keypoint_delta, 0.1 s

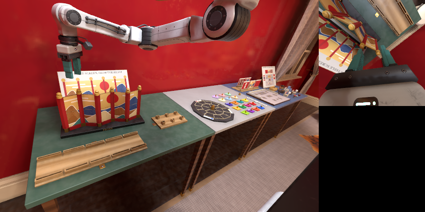R -355 232 644, -1 100 1, -8 0 -100, 50. Base. Camera 570, 6 47 88, 99 -13 0

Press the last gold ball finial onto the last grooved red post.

R542492508538500527467500472 B500500500
